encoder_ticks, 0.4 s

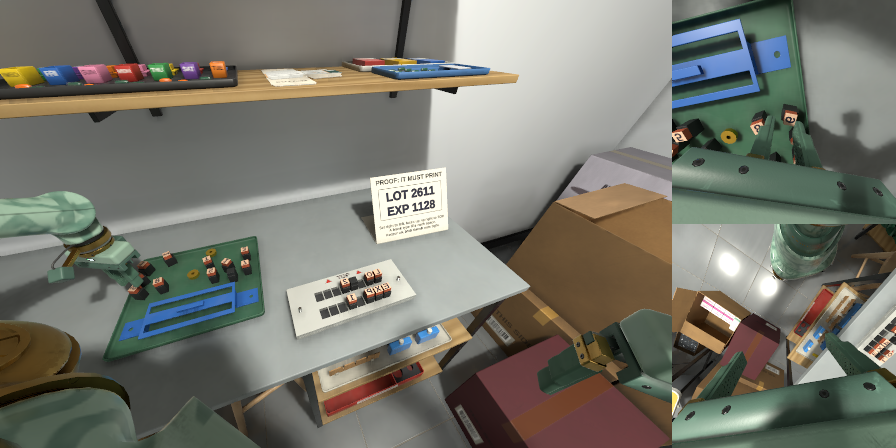R joints 109 55 -80 138 -114 121 -137, 328 -199 1057, -1 0 -100, 0 100 0, 110. L joints 60 111 -84 97 120 -68 22, 237 644 878, 0 0 -100, -35 94 0, 26. Torso joints 299. Base. Head 26 40. Camera 158 37 1344, 69 33 -64, 43 -90 0
3286,2669,1138,3613,754,3426,491,110,2728,3314,1087,3147,3415,1275,2294,26,299,0,0,2048,2341,2504

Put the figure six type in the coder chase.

3286,2669,1137,3613,753,3426,491,110,2728,3305,1072,3118,3423,1288,2274,26,299,0,0,2048,2340,2505
